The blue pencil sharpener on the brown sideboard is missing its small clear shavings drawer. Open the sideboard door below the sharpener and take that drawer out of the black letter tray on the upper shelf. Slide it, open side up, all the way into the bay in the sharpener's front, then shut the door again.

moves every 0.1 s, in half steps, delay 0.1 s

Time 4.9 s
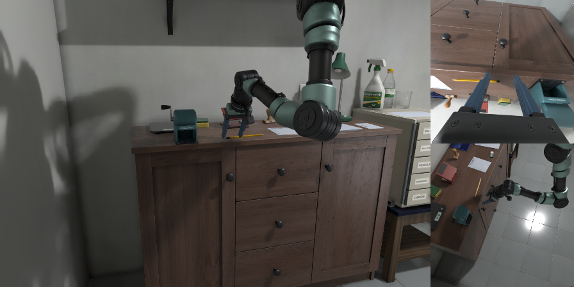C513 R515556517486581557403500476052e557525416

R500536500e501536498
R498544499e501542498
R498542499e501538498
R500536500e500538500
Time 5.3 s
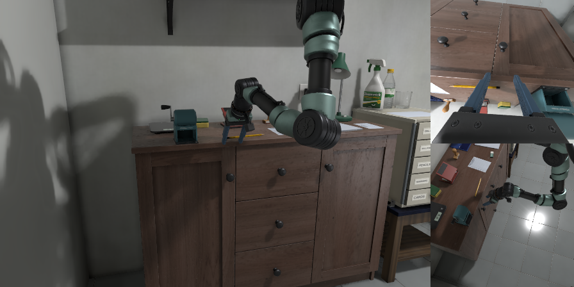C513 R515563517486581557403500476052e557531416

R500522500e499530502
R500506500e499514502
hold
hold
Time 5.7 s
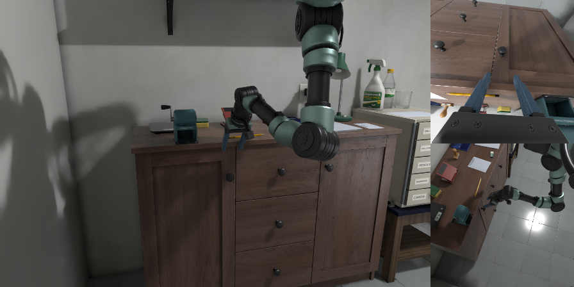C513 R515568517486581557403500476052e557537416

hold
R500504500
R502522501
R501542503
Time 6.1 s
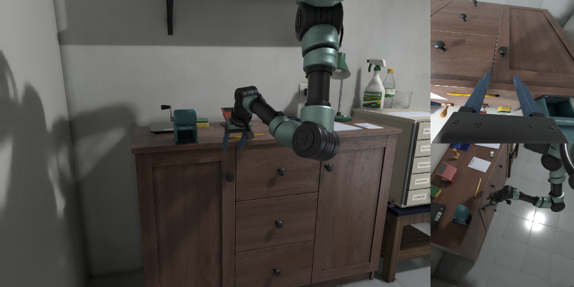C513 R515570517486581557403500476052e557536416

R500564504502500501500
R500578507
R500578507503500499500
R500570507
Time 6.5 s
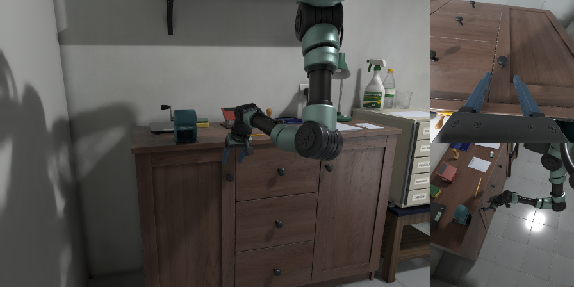C513 R515585519486580558403500476052e558536415

R499556509
R497542512
R497534517
R496532518
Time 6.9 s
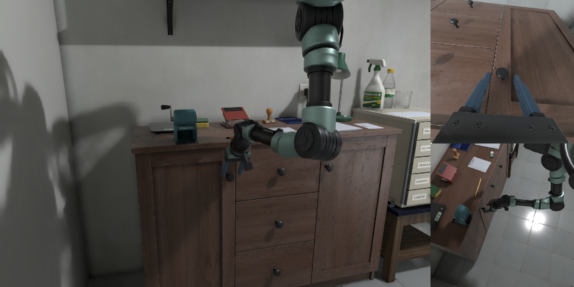C513 R515596522486580558403500476052e558537418

R496528518e491506518
R495524516
R498512511
hold
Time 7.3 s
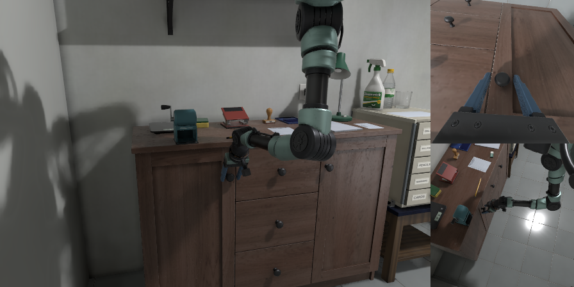C513 R514601525486580558403500476052e557539422

hold
R500500500500500500460
R500500500500500500460
R500500500502500501460
R500500500502500501465
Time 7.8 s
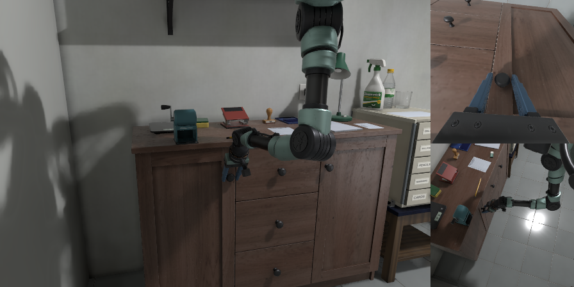C513 R514601525486580558403500476034e557538421

R500500500500500500500
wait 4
R501500498
hold
hold
R501502498
R503502488500504500500
R505502473500508500500
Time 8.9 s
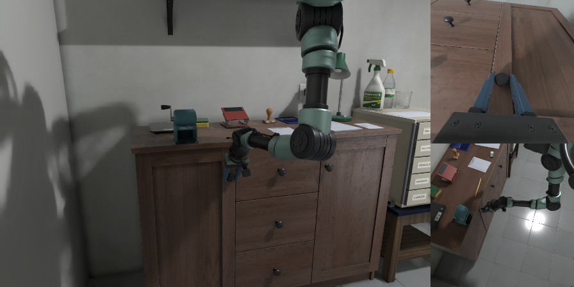C513 R514601524486580559403500477034e557538420

R509502451500514500500
R508502430498518499500
R505502407497524501500
R501502395497526501500
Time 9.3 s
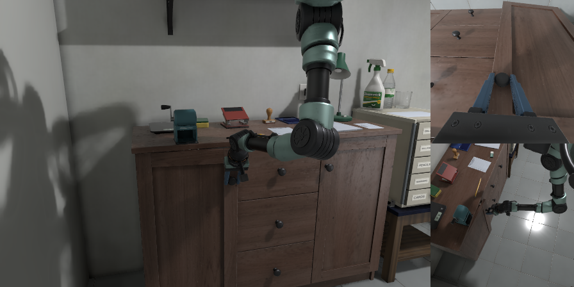C513 R515601511496579561400500492034e553532408

R494502391497524501500
R487502391497524501500
R479502391497524501500
R472504392497524501500
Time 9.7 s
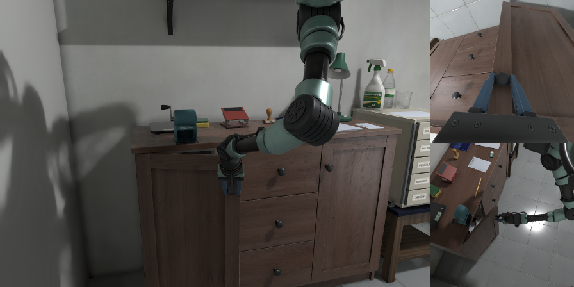C513 R513600487510579560401500516034e544517393

R464504394497522501500
R456504396497522501500
R447504398497524501500
R442504404499524502500
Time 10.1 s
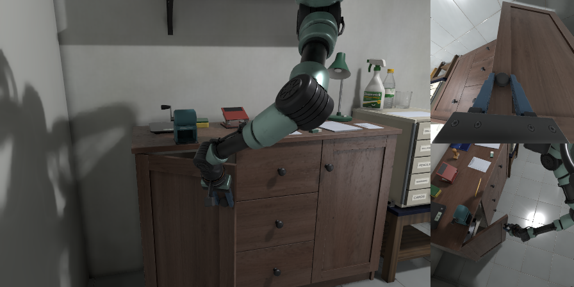C513 R504600465523579556408500538035e539510389

R436504409499522502500
R429504412497522501500
R428504421497522501500
R433504433499518502500
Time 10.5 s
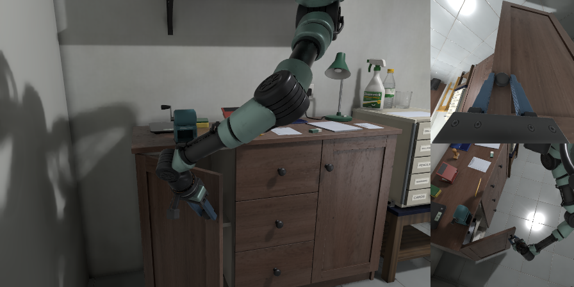C513 R490600447536579550418501558035e527509395

R446504453498512503500
R462504470498506503512
R481502486499502502500
hold
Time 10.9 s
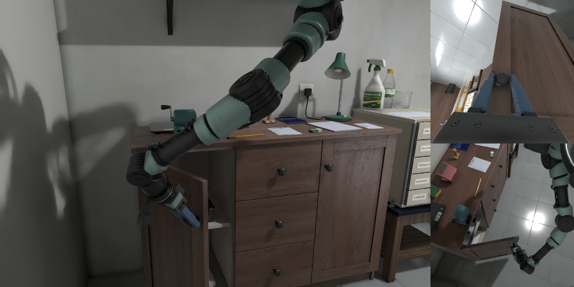C513 R482600439540579546424500565047e519508401

R500502500499500502500
hold
hold
R486484489498502499500
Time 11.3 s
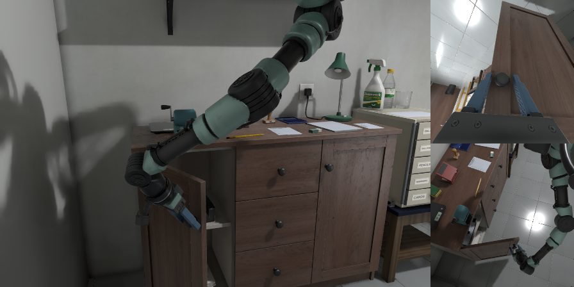C513 R482601440539580546424500565047e519508401

R473472474e489496507
R479478457503492499500e510510499
R498498445507476500518e533520485
R529524441509464501500
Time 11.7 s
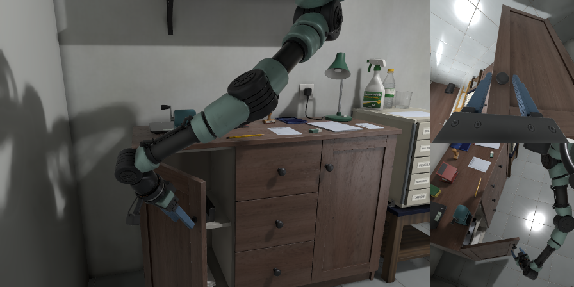C513 R478597431536579550419499559050e521509400

R560546448507458500500
R583554468503458499500
R592552491499462497500
R596544519497468493500
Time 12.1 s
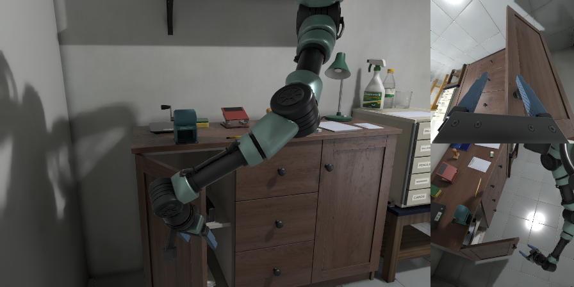C513 R495608423519577561405498532065e545517392

R595536544495472492500e616518494
R583524567496476495500e605510501
R570514585495480497500e589506507
R556502597495484497500e566504510
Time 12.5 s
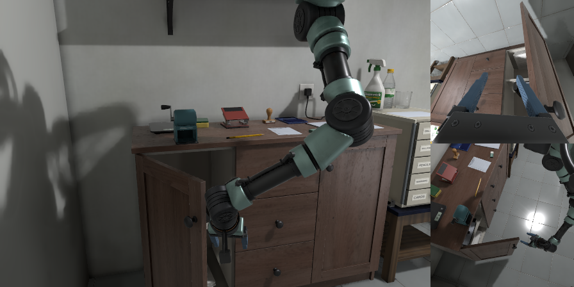C513 R513613437510579561401502513065e569520393

R542494605497488498500e545504511
R525486609497492498500
R507480612497496498500
R488478612497498501500
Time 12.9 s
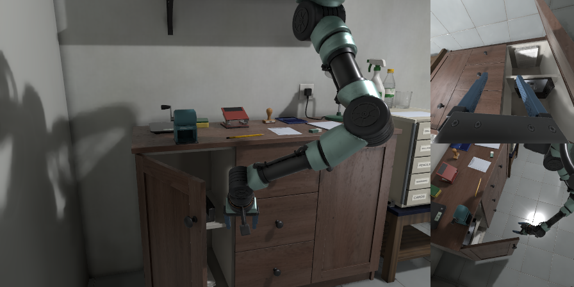C513 R519611461507581559400504506065e574522396

R471478609496498502500
R455480601495498501500
R439484596496496500500
R429492590497492501500
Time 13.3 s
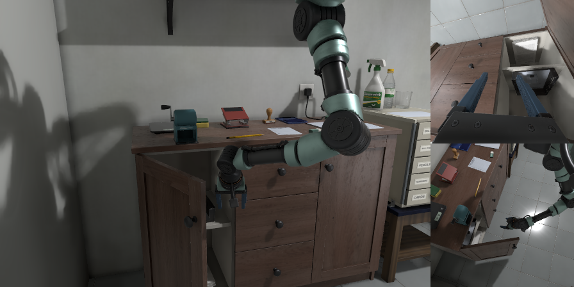C513 R509606484505583556400503504065e565532407

R422498586499488502500
R415502582502484501500
R413506578503480502500
R421508569503478502500
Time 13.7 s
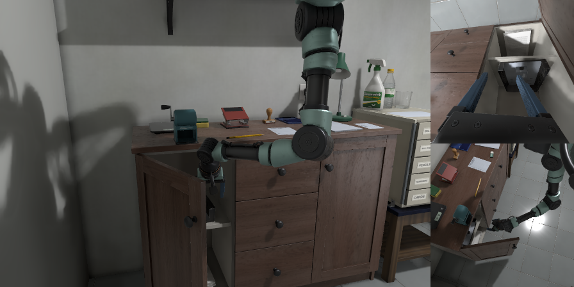C513 R493606501500582557400503495065e558539423

R427508559504478505500
R438508549506480506500
R451508538504482505500
R464504525501488505500e499494563
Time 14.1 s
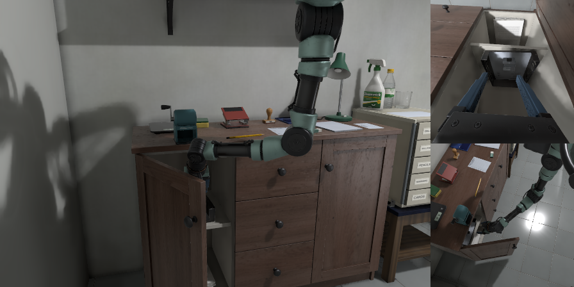C513 R478608514488580560402502478065e556542454

R480500509e500496531
R495500501501498503500e501500505
Re501500498
R500500500500500500500
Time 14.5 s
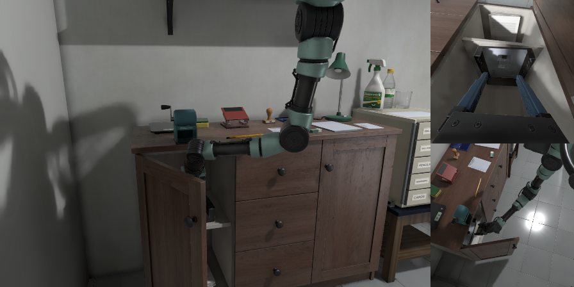C513 R476608516485579560403500476065e556542458

hold
hold
R500502500
R500512500e499514497
R500526500e500528496
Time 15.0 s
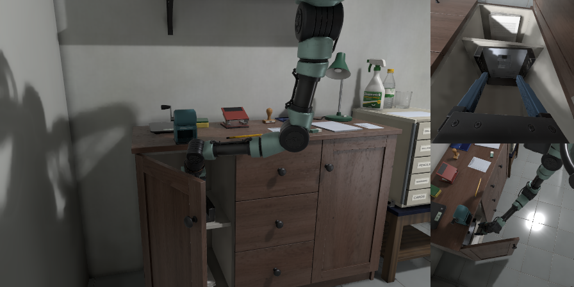C513 R476609515485579559403500476065e556543459

R500538500e499538497
R499546502e500540504
R499550502e499540506
R500544500e499540502
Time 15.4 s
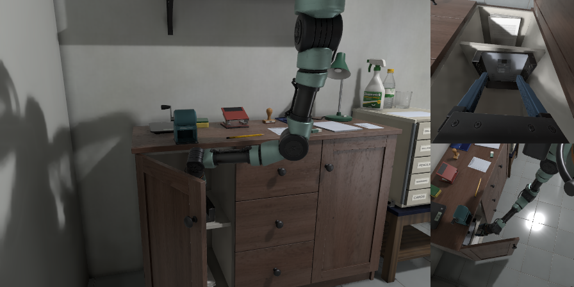C513 R475618516485579560403500476065e556551459

R500540500e501540498
R500538500e501540498
R500540500e500540500
R498542499e500540500
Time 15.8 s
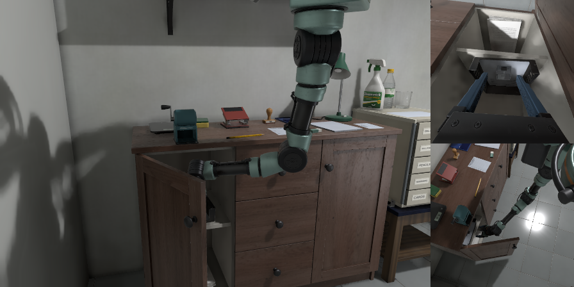C513 R476628516485579560403500476065e556560459

R500540500e500540500
R500538500e500540500
R500538500e500540500
R500536500e501540498
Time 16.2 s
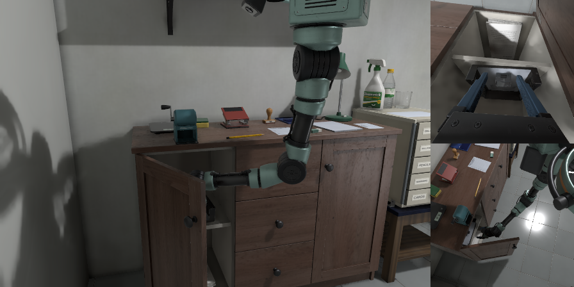C513 R475637515485579559403500476065e556569459

R500528500e503540495
Re501528494
hold
hold
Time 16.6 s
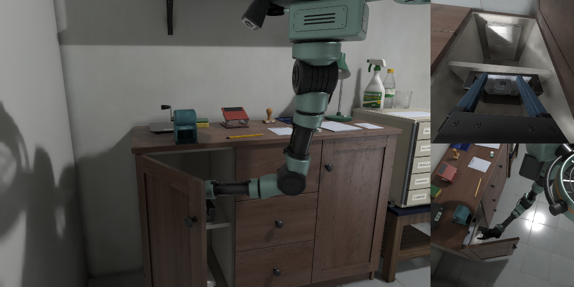C513 R475641515485579560403500476065e556575458

hold
hold
R493510519500498500481
R485516540500494500500
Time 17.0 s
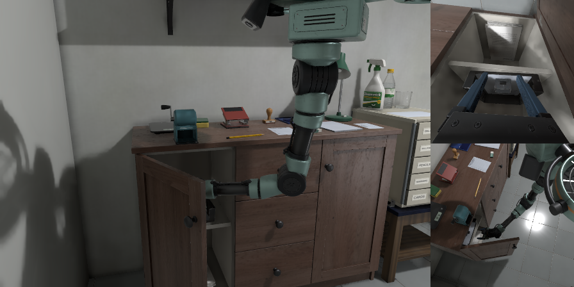C513 R475641516485579559403500476065e555574461

R480520556500492500500
R477522561500494500500
R478518555500494500500
R483514543
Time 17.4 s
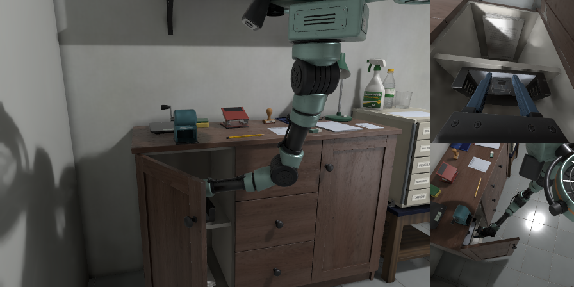C513 R471646528483579559404501471046e550570474

R487512537
R489508533
R491508530
R492508525
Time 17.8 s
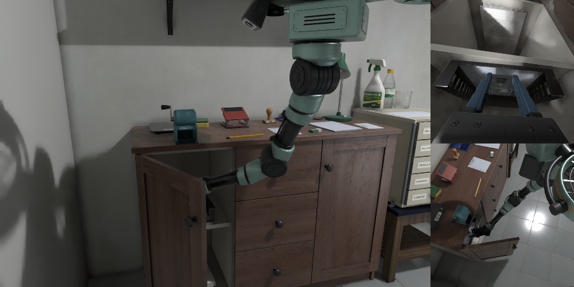C513 R468648536482579559405501470046e544566479

R494504513
hold
hold
R502500501500500500460
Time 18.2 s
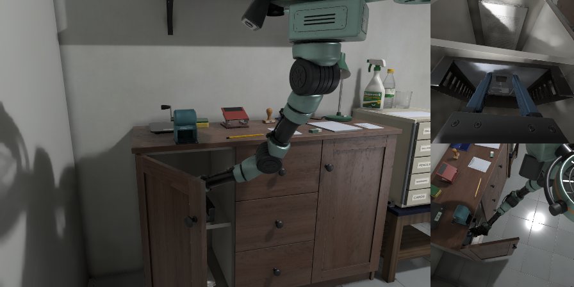C513 R467649539482579559405500470046e543565480

R500500500500500500460
R500500500500498500460
hold
hold
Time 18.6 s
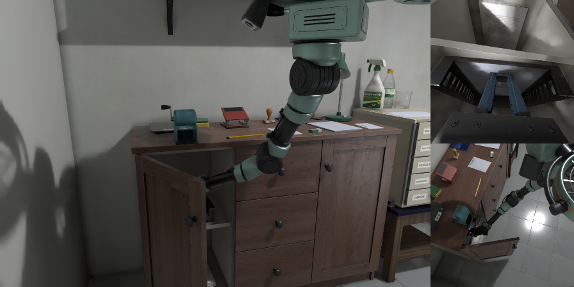C513 R467649539482579559405500469023e543565480

hold
R503480490
R504458482e533512492
R508438475501498498500e541516487
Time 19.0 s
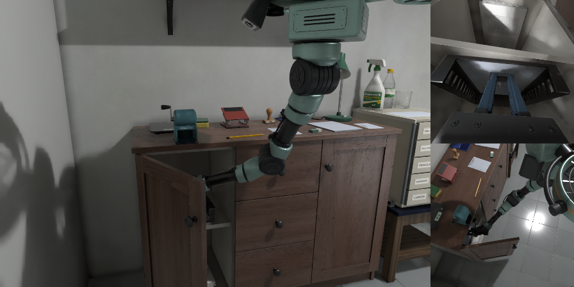C513 R468644537481579558405500469023e547567479

R511426467502492492500
R516416458502488489500
R518410450503488490500
R521408447503490495500e529520452
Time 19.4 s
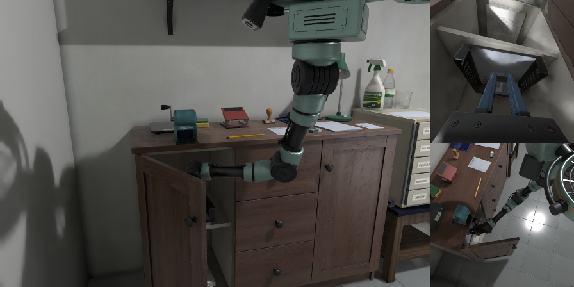C513 R471626528481579558408506462023e556571472

R521410443502492497500
R521414438501498498500
R519416434500504500500
R518418432499510502500e493506454
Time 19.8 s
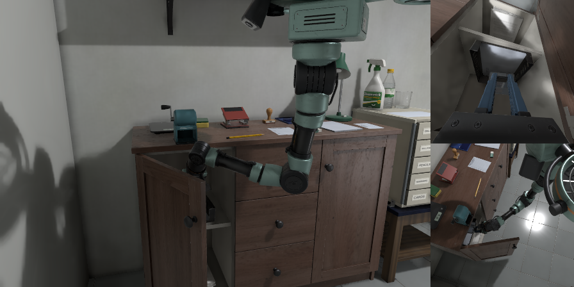C513 R475606514480579558409506460023e558575458

R518420432500514504500e490502478
R516422432499518506500e488498516
R513426436499518506500e479492546
R510442450498514503500e475488545
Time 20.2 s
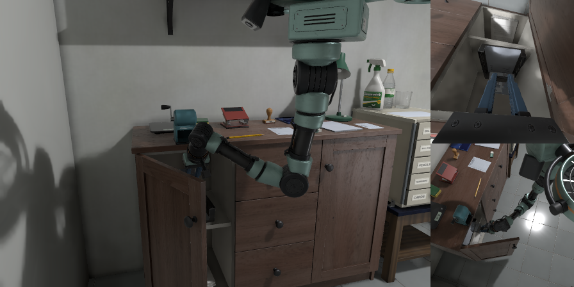C513 R479589500483579559404501471023e556575460

R506462466498512503500e475492522
R501482482e485496505
R499494495e495498501
Re497500501
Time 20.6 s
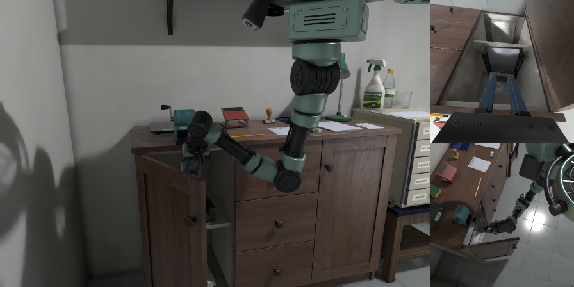C513 R480583495485579559403500476023e552573462

hold
hold
hold
R500492500e500490500
R500478500e500476500
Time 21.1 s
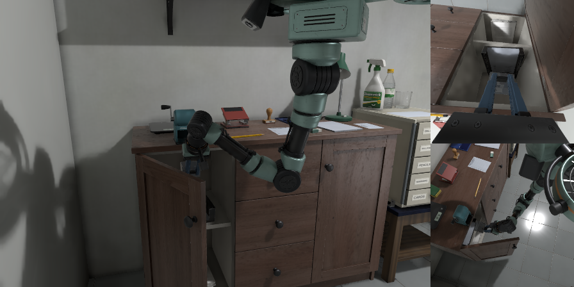C513 R479583495485579559403500476023e552573463

R500464500e500464500
R500454500e497458505
R500448500e491458495
R500454500e494460494
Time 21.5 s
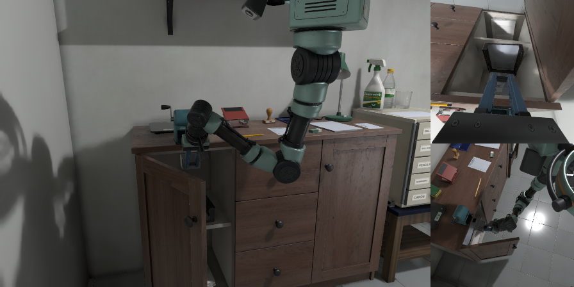C513 R479573495485579559403500476023e551564463

R500462500e499460497
R502460501e499460497
R500462500e499460502
R498464499e499460502
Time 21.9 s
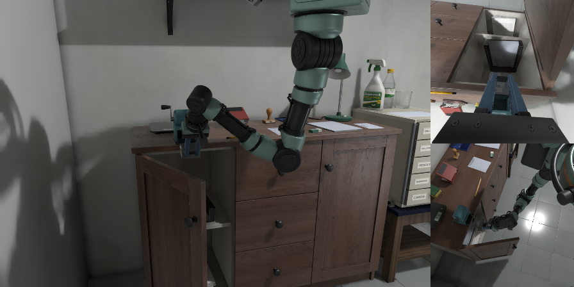C513 R480564495485579559403500476023e551556463

R500462500e500460500
R500462500e501460503
R500472500e505462499
R500486500e506476494
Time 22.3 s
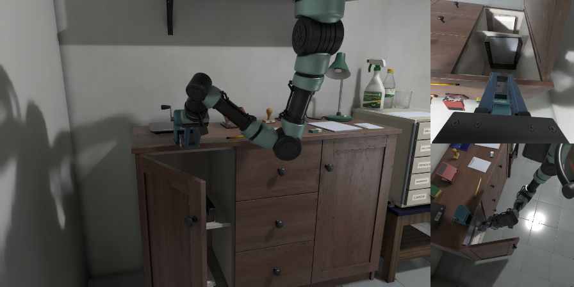C513 R479556495485579559403500476023e552547463

hold
hold
hold
hold
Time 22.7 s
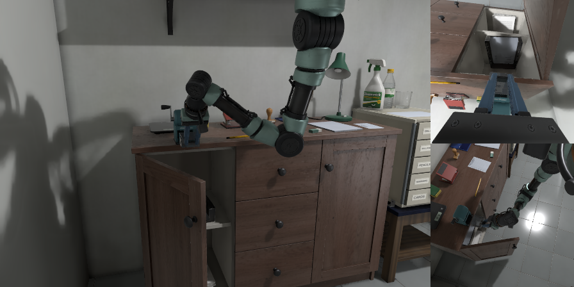C513 R479556495485579559403500476023e552546462

R497502517
R493504531
R493502531
R493500526
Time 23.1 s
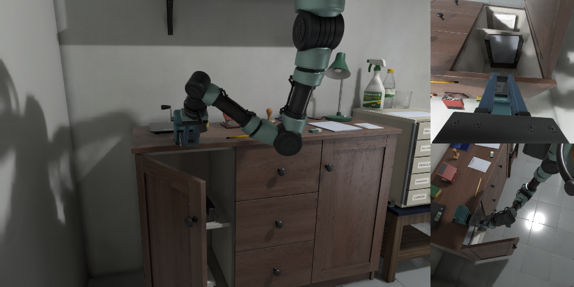C513 R478557500485579559403500476023e552546465

R494500525
R494500525
R492500528
R491500534
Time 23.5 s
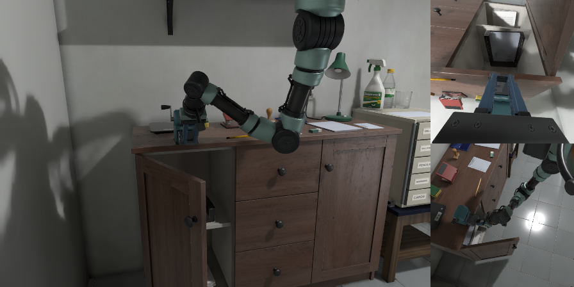C513 R477557506485579559403500476023e551544468

R492500537
R492500537
R491500534
R492500528
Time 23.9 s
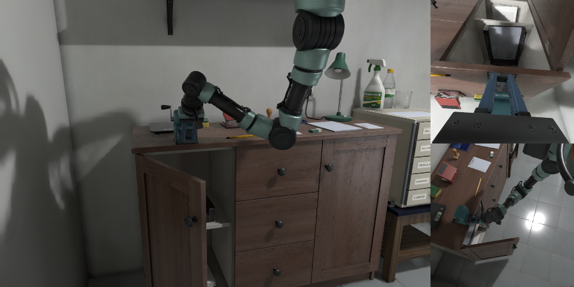C513 R475557514485579559403500476023e550543473

R495500523
R497500517
R496500514
R497500512
